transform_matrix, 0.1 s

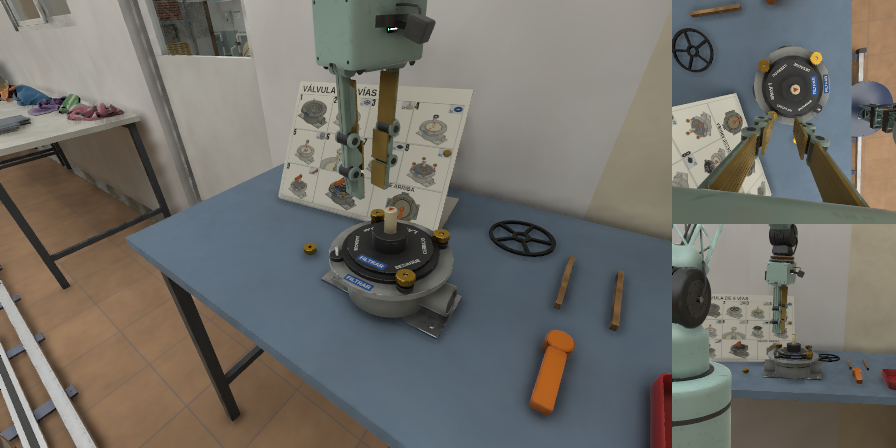R 670 -226 186, 0 2 -100, -96 27 1, 39. Base. Camera 276 -490 406, 64 55 -54, 62 -78 -6
matrix: -0.267 -0.964 -0.005 0.670 -0.964 0.267 0.015 -0.226 -0.013 0.009 -1.000 0.186; gripper: 0.039
base: 0.000 0.000 0.000

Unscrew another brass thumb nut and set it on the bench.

matrix: -0.545 -0.839 0.002 0.681 -0.839 0.545 0.004 -0.276 -0.005 0.000 -1.000 0.201
